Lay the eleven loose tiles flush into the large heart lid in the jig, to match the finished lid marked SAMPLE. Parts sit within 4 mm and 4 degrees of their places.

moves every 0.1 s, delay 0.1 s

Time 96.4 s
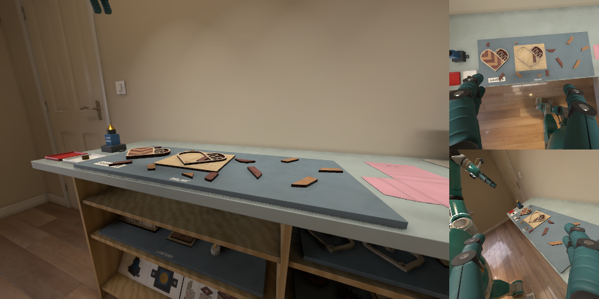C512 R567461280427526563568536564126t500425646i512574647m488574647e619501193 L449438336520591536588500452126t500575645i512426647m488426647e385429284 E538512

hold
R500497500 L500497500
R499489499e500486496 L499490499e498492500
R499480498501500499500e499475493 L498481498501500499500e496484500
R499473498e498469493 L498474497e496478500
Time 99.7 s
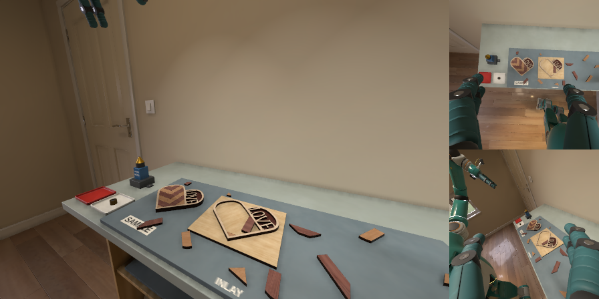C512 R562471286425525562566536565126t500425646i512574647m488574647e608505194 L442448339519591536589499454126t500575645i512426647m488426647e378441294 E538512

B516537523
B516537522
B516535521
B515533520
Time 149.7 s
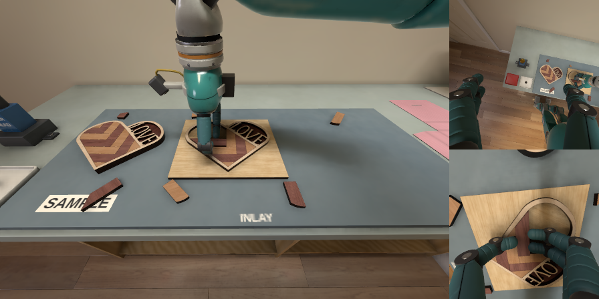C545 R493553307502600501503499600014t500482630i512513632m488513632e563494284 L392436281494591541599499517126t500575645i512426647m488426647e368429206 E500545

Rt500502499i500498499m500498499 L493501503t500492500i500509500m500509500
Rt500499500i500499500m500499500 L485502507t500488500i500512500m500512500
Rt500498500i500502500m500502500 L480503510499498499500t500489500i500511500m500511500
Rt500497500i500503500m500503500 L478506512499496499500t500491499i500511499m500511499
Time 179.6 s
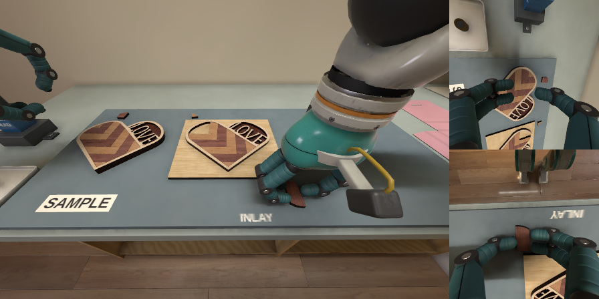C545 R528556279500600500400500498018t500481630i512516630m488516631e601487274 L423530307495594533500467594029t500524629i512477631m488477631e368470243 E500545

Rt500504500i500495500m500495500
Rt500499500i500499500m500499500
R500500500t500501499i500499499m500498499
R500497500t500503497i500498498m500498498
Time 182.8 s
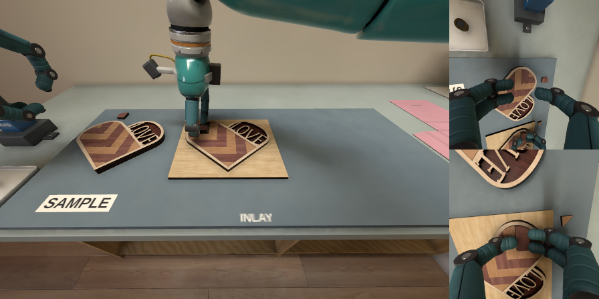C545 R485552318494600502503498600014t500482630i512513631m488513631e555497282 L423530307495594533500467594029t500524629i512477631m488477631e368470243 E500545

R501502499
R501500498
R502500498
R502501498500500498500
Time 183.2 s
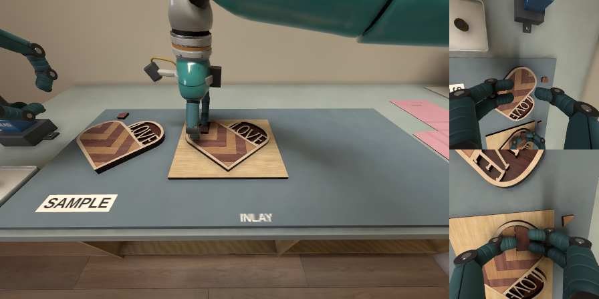C545 R486553317494600502503498600014t500482630i512513631m488513631e556498282 L423530307495594533500467594029t500524629i512477631m488477631e368470243 E500545

R501501499500500495500
R499500500500500495500e491492503
R499500500500500497500
R500500500
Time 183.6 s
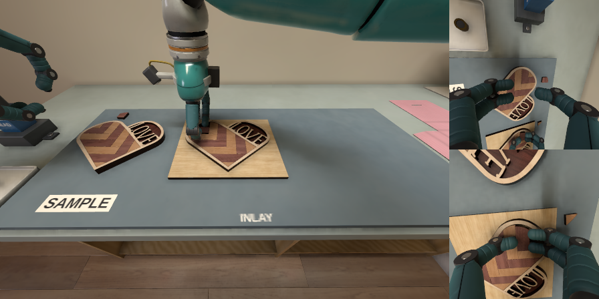C545 R486553317500600502502498600014t500482630i512513631m488513631e553495283 L423530307495594533500467594029t500524629i512477631m488477631e368470243 E500545

hold
hold
Rt500502499i500499500m500498499 L501502506499494498500t500501500i500498500m500498500
Rt500501500i500499500m500499500 L503505512498486495500
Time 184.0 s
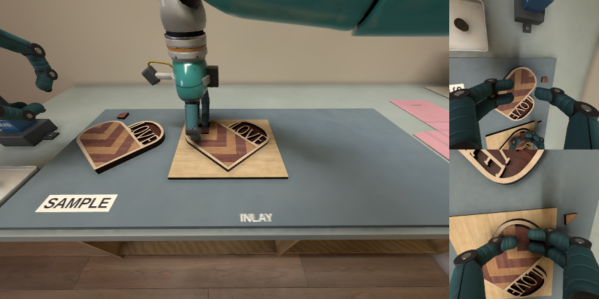C545 R486553317500600502502498600014t500482630i512513631m488513631e553495283 L423531308495595532496468595030t500524629i512477631m488477631e368471243 E500545

Rt500498500i500502500m500502500 L505508517497478492500
Rt500497500i500503500m500503500 L506510520498472490500
Rt500495500i500506500m500506500 L507513522500467489500e513517517
R501498500t500494500i500509500m500509500 L507515524500463489500e515518518
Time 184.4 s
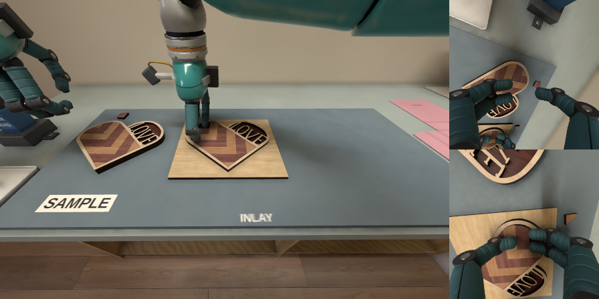C545 R486553317500600502502498600020t500479630i512516631m488516631e553496283 L426535317496596527454474585032t500525629i512476631m488476631e373478251 E500545

R506491499501499500500t500496500 L507517525499462489500e518520518
R513482499503498500500 L507517525497461489500
R526479497507495502500 L507518525494461491500
R540480495511492505500 L507520524490463492500
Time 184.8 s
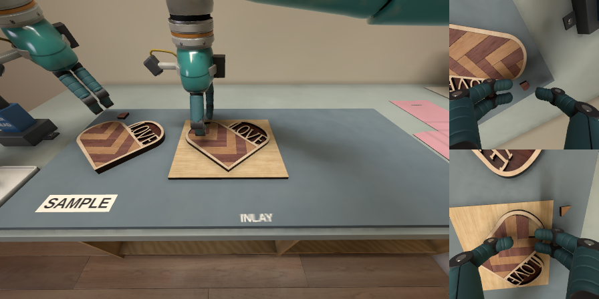C545 R492547317499600508498492600031t500475630i512523631m488523631e562494283 L429543328497598519411489544032t500525629i512476631m488476631e383487259 E500545

R551481493514489505500 L507520521489468494500
R557482493516487503500 L505519517489474497500
R559484492514485500500 L502517512492482499500
R559486492510485497500e563483475 L501514507495490500500
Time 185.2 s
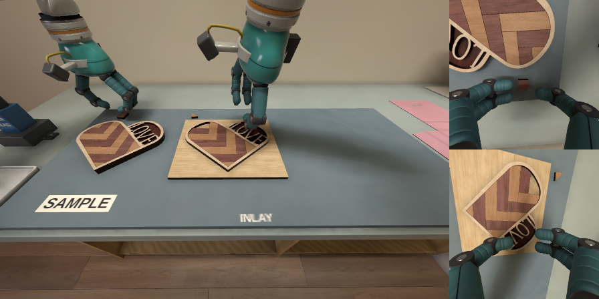C545 R516539314490595529480469593031t500475630i512523631m488523631e593493276 L431552335500600502400499507032t500525629i512476631m488476631e395492269 E500545

R559488493506486494500e556477475 L500509503498496500500
R559489494503487492500
R559490494500487490500
R559490494499486488500
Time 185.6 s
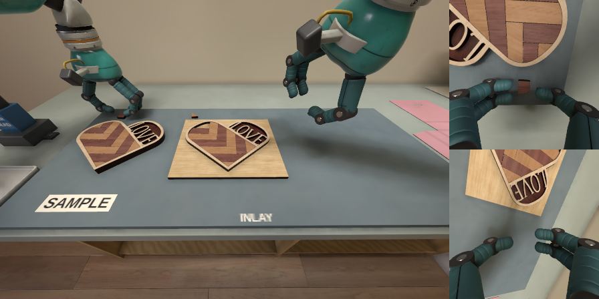C545 R543533311494594533458467585031t500475630i512523631m488523631e616482264 L431554335500600500400500503032t500525629i512476631m488476631e397493270 E500545

R559492495498487488500
R558493495498487489500
R553495494499488490500
R544497495500490493500
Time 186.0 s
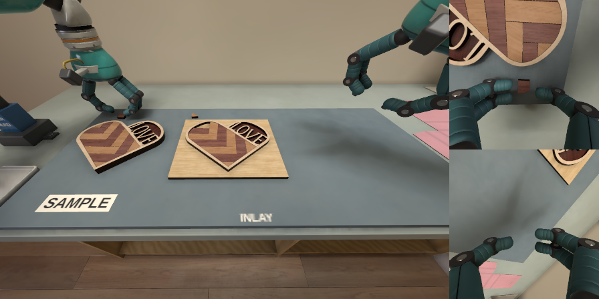C545 R568530309504595532437477575031t500475630i512523631m488523631e629470250 L431554335500600500400500503032t500525629i512476631m488476631e397493270 E500545

R532499497501493496500
R520500498501496498500
R509501499501498499500
hold
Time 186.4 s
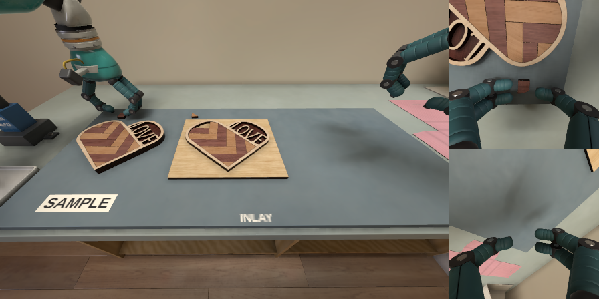C545 R578530308505594533431479569031t500475630i512523631m488523631e634466243 L431554335500600500400500503032t500525629i512476631m488476631e397493270 E500545

hold
hold
L501504500t500494501i500505500m500505500
L502507500500501499500
L502506500t500495500i500505500m500505500
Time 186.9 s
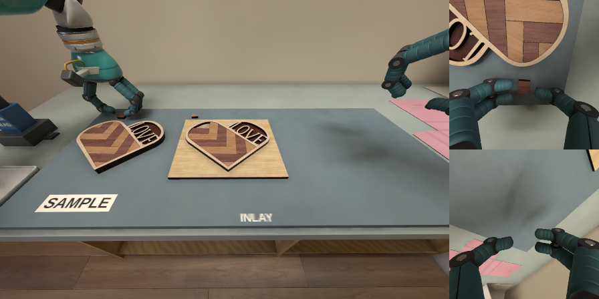C545 R578530308505594533431479569031t500475630i512523631m488523631e634466243 L432555335500600500400500504025t500521630i512479631m488479631e397494270 E500545

Li500505500m500505500
Lt500498500i500505500m500505500
Lt500498500i500505500m500505500
Lt500497500i500505500m500505500
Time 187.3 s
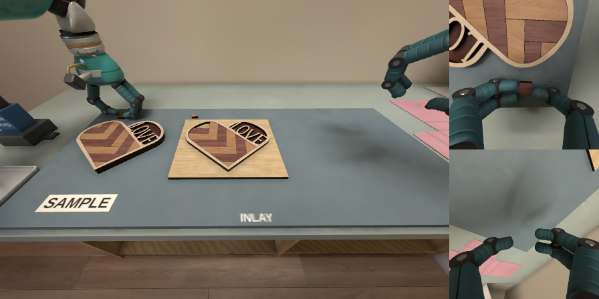C545 R578530308505594533431479569031t500475630i512523631m488523631e634466243 L432556336500600500400500504017t500518630i512484631m488484631e397494270 E500545

Lt500497500i500505500m500505500
Lt500496500i500505500m500505500
Lt500500499i500501499m500501499
L499498500t500498497i500502498m500502498
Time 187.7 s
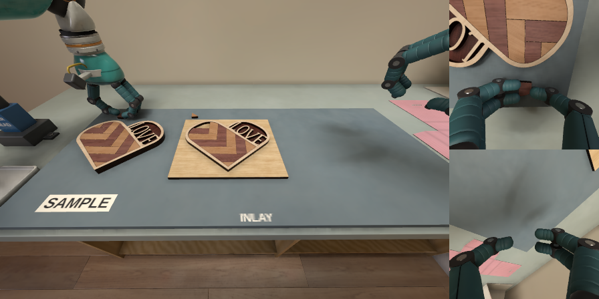C545 R578530308505594533431479569031t500475630i512523631m488523631e634466243 L432556336500600500400500504013t500517631i512487631m488487632e397494270 E500545

L500494500t500497497
L505487499501500500500t500495498i500503499m500503499
L512483497504500500500
L525483493511500500500t500496498
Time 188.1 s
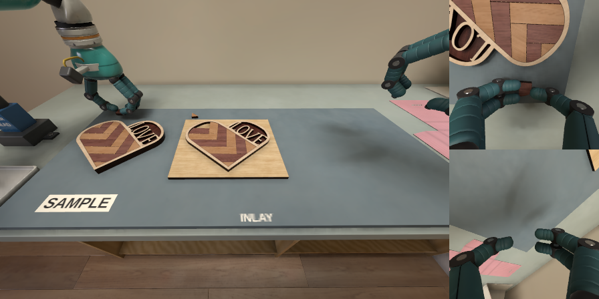C545 R578530308505594533431479569031t500475630i512523631m488523631e634466242 L434551335500600503400500504013t500517630i512487631m488487631e396492269 E500545

L537486489519499499500m500504498
L546489486521499497500
L551491485519500495500
L552494486511500494500
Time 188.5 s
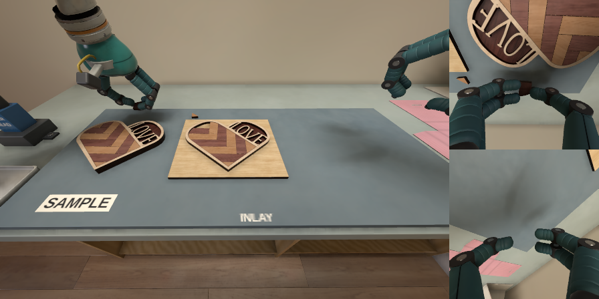C545 R578530308505594533431479569031t500475630i512523631m488523631e634466243 L453545330503595531400502503013t500517630i512487631m488487631e394497266 E500545

L552497488502500495500
L553501489493499498500
L551504490486499502500
L546507492484499505500
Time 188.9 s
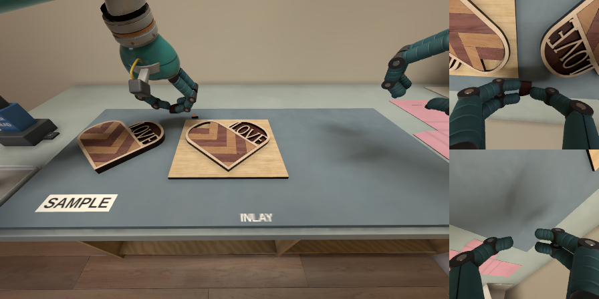C545 R578530308505594533431479569031t500475630i512523631m488523631e634466243 L476545325505597524400505501013t500517630i512487631m488487631e410500274 E500545

L538510493485499507500
L524512495490499505500
R500500500 L512511497
L504507499
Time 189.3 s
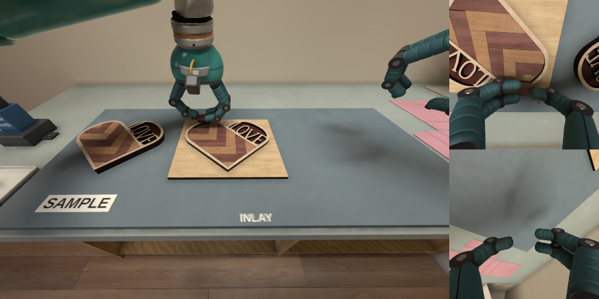C545 R578530308505594533431479569031t500475630i512523631m488523631e633466243 L488550322498600508400498500013t500517630i512487631m488487631e426500279 E500545

L501503500500500500500
hold
hold
L500501500500499500500
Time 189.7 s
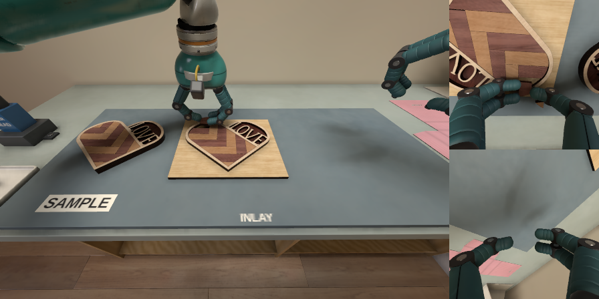C545 R578530308505594533431479569031t500475630i512523631m488523631e634466242 L488551322498600508400498500013t500517630i512487631m488487631e427500279 E500545

L500502499499498500500
L500504499
L500504500
hold
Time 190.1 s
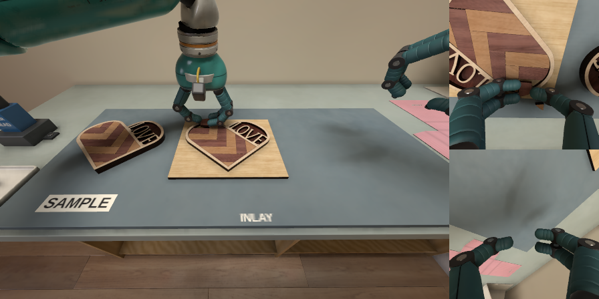C545 R578530308505594533431479569031t500475630i512523631m488523631e634466243 L488553322498600507400498498013t500517630i512487631m488487631e427501279 E500545

hold
L501500498
L502500498499500499500
L502501499496500498500
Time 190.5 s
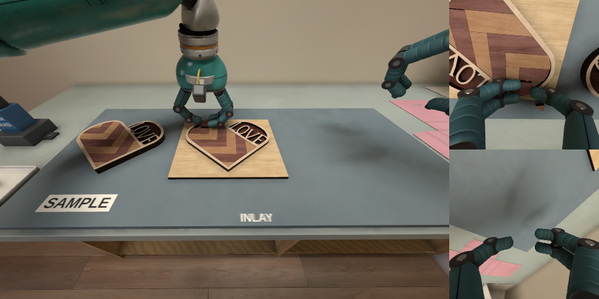C545 R578530308505594533431479569031t500475630i512523631m488523631e634466242 L489553322499600506400499498013t500517630i512487631m488487631e427501279 E500545

L500501501494500498500
L500501501495500499500
hold
hold
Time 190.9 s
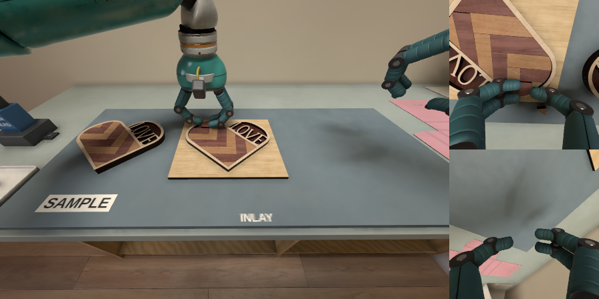C545 R578530308505594533431479569031t500475630i512523631m488523631e634466242 L489553322501600500400501498013t500517630i512487631m488487631e428501279 E500545

hold
Lt500498499i500502499m500502499
Lt500501500i500501500m500501500
Lt500502500i500498500m500498500
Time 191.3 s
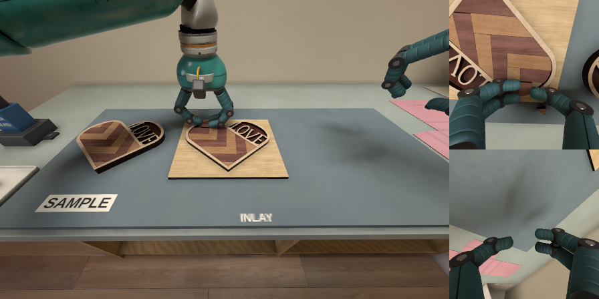C545 R578530308505594533431479569031t500475630i512523631m488523631e634466243 L489553322501600500400501498013t500517630i512487631m488487631e428501279 E500545

Lt500503500i500497500m500497500
Lt500504500i500493500m500494500
Lt500502500
hold
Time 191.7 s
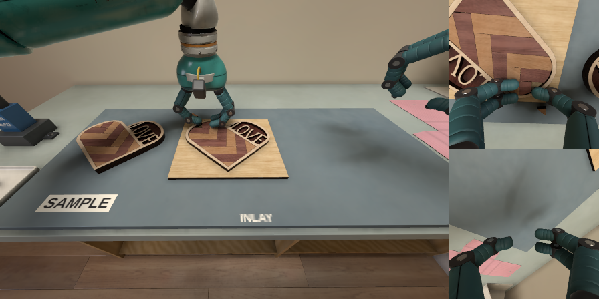C545 R578530308505594533431479569031t500475630i512523631m488523631e634466243 L489553322501600500400501498021t500521630i512482631m488482631e428501279 E500545

hold
L499498500500503500500t500499500
L499494501500509500500
L498492502502517500500
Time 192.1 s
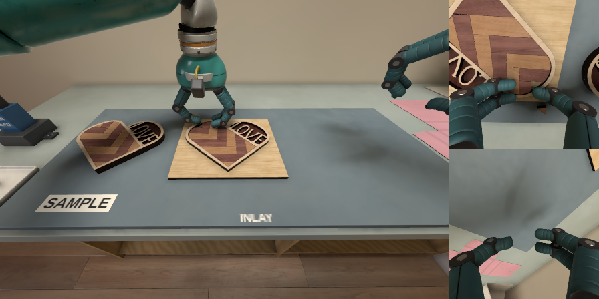C545 R578530308505594533431479569031t500475630i512523631m488523631e634466242 L489552322501600500400501505022t500520630i512481631m488481631e428500279 E500545

L498494502504526499500
L498496502506532499500
L497497502508535500500
L497498502509537501500
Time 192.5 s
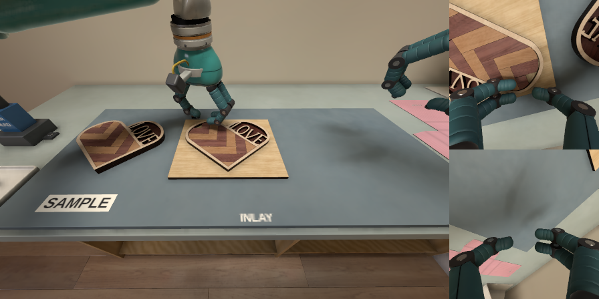C545 R578530308505594533431479569031t500475630i512523631m488523631e634466242 L488550323504600509413499548022t500520630i512481631m488481631e422497280 E500545

L497498502509538503500
L497498503509539504500
L497499503509538504500
L498500502509536505500
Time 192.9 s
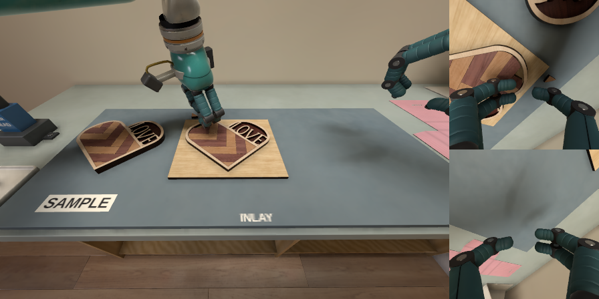C545 R578530308505594533431479569031t500475630i512523631m488523631e634466242 L487549325508598520454486588022t500520630i512481631m488481631e416494279 E500545

L498499502510537507500
L497499502510538509500
L497500503509538510500
L497500503509538510500
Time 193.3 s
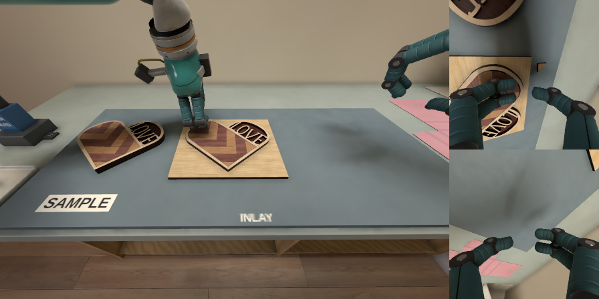C545 R578530308505594533431479569031t500475630i512523631m488523631e634466242 L486549326510595530511469595022t500520630i512481631m488481631e411489279 E500545

L497500502508537511500
L498500503507536512500
L498500503507535512500
L497501503507535513500
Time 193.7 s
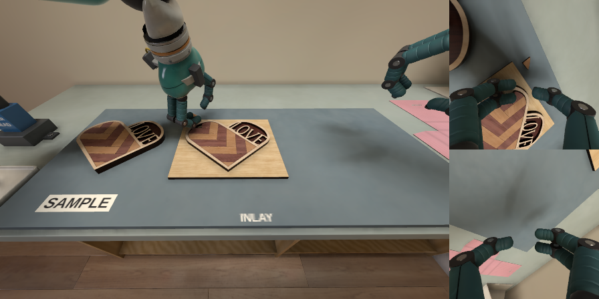C545 R578530308505594533431479569031t500475630i512523631m488523631e634466242 L485549327512593535564466569022t500520630i512481631m488481631e409484280 E500545

L497501503506536514500
L497500503505537515500
L497500503505539515500
L497501503504539516500
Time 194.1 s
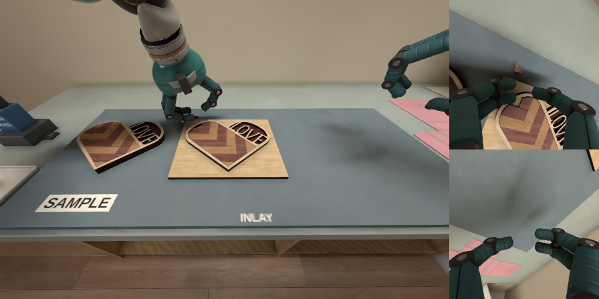C545 R578530308505594533431479569031t500475630i512523631m488523631e634466243 L483549329513592536596480519022t500520630i512481631m488481631e408478281 E500545

L497501504503537516500
L498501503502536515500
L498501503501535514500
L498501504500536514500
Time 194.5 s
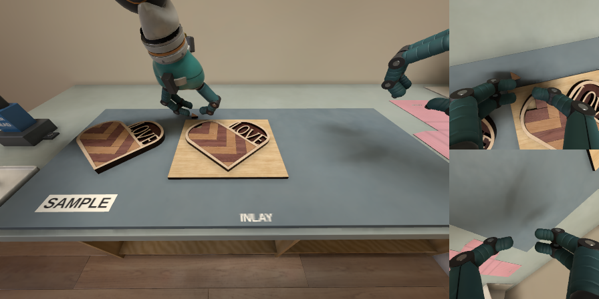C545 R578530308505594533431479569031t500475630i512523631m488523631e634466243 L482549330511594533593502464022t500520630i512481631m488481631e411472283 E500545

L497501504499537514500
L498501504498538514500
L497501504498538514500
L497502504497536512500
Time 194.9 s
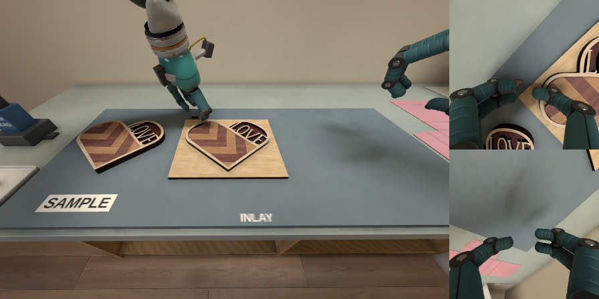C545 R578530308505594533431479569031t500475630i512523631m488523631e634466243 L481550332508596525557516419022t500520630i512481631m488481631e414467285 E500545

L497502504496535511500
L498502504495536510500
L498502504494538510500
L498502504493538509500
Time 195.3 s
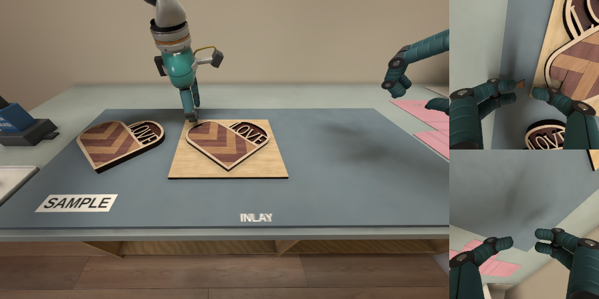C545 R578530308505594533431479569031t500475630i512523631m488523631e634466243 L480551333505599515503514401022t500520630i512481631m488481631e419466287 E500545

L497503504492538508500
L498503504492536506500
L498504504493532505500
L499505503495525503500
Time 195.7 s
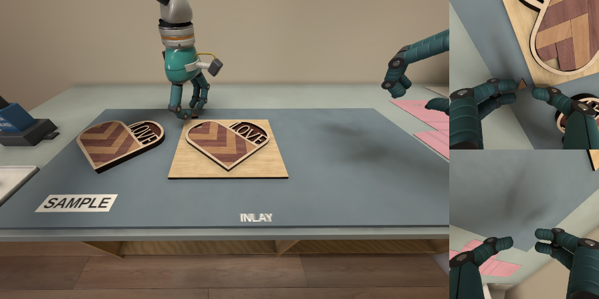C545 R578530308505594533431479569031t500475630i512523631m488523631e634466243 L479552334501600502451502413022t500520630i512481631m488481631e425468288 E500545

L499505502498517501500
L499504501499510501500
hold
hold
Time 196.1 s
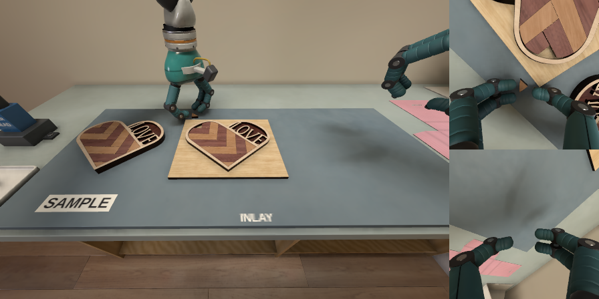C545 R578530308505594533431479569031t500475630i512523631m488523631e634466242 L479554335499600499436499423022t500520630i512481631m488481631e427470288 E500545

hold
L501500500501500499500t500498499i500502499m500501499
L502500500t500494497i500506498m500505498
Lt500498499i500502499m500502499
L502500500t500494497i500505498m500506498
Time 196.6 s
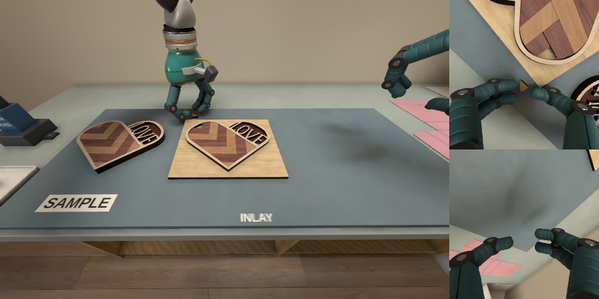C545 R578530308505594533431479569031t500475630i512523631m488523631e634466242 L480554335500600500436500423016t500517628i512483630m488483630e427470288 E500545

Lt500500502i500501501m500501501
Lt500498499i500503499m500502499
Lt500502502i500499501m500499501
Lm500499501
Li500499501
hold
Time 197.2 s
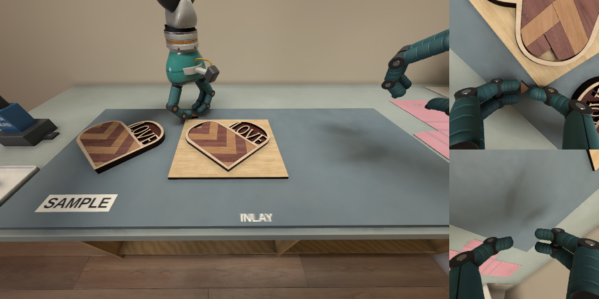C545 R578530308505594533431479569031t500475630i512523631m488523631e634466243 L480554335500600500436500423014t500516629i512485630m488485630e427470288 E500545

hold
L500501500500501500500
L500502501
L500503500500501500500
L500504500
L500503500
